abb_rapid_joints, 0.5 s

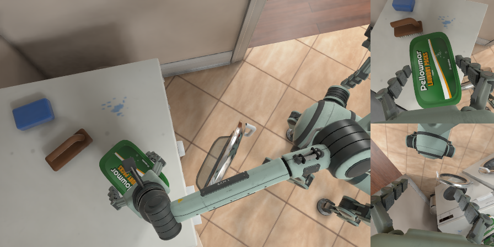R joints 137 16 -85 100 -42 98 -91, 331 41 1066, 0 0 -100, 0 100 0, 116. L joints 135 15 127 61 61 70 -76, 663 559 986, 55 -12 -83, -22 -98 0, 111. Torso joints 241. Camera 510 546 1730, 14 -22 -97, -84 -54 0
T_ROB_R: MoveAbsJ [136.8,16.3,-85.4,99.7,-42.2,97.8,-91.2], vmax, fine, tool0;
T_ROB_R: g_MoveTo 116.0;
T_ROB_L: MoveAbsJ [134.7,14.8,126.6,60.6,61.4,69.6,-75.7], vmax, fine, tool0;
T_ROB_L: g_MoveTo 111.2;
Set_torso [241.4];

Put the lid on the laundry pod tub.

T_ROB_L: MoveAbsJ [134.4,14.6,127.1,62.5,62.1,68.2,-77.2], vmax, fine, tool0;
T_ROB_L: g_MoveTo 99.0;
